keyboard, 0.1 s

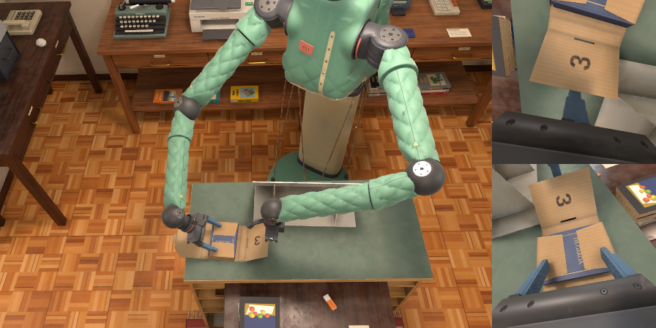R -168 1551 745, 71 70 -7, -11 0 -99, 96. L 50 1516 724, -1 100 0, 9 0 100, 0. Base. Camera 2451, -3 82 58, 100 3 0

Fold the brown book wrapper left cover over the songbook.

L> a6 r6 j3
